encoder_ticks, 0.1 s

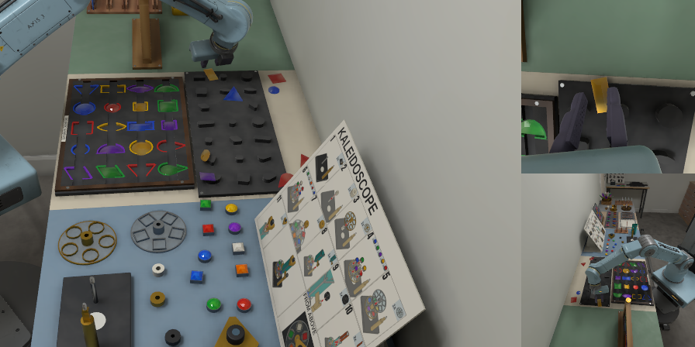R joints 11 53 -10 72 25 72 50, 704 -94 847, 19 47 -86, 93 -37 0, 26. Torso joints 443. Base. Camera -188 -1061 1672, 56 48 -68, 71 -70 8
2178,2656,1931,2869,2334,2866,2615,26,443,0,0,2048

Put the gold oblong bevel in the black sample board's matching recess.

2178,2655,1931,2870,2333,2867,2613,26,443,0,0,2048
